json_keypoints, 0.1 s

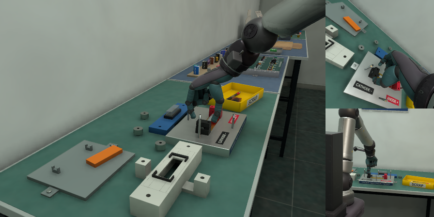R 572 30 73, 0 -1 -100, 98 17 0, 27, tips 16 17 125, 16 74 126, 7 44 66, -10 42 59, -22 40 53. Camera 269 613 346, 56 -75 -36, -80 -60 0
{"arm": {"points": [572.9, 30.7, 193.0, 549.4, 26.0, 73.1, 595.5, 34.1, 72.9], "thumb": [15.7, 17.0, 124.5], "index": [16.0, 73.7, 125.5], "middle": [6.5, 43.9, 66.3], "ring": [-10.1, 41.6, 58.5], "little": [-22.1, 40.3, 53.4]}}

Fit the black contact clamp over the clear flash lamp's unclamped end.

{"arm": {"points": [573.1, 30.5, 193.7, 549.6, 25.9, 73.8, 595.6, 33.9, 73.6], "thumb": [15.5, 17.1, 124.5], "index": [15.3, 75.1, 125.5], "middle": [6.5, 43.9, 72.3], "ring": [-10.1, 41.6, 62.6], "little": [-21.1, 40.3, 56.4]}}
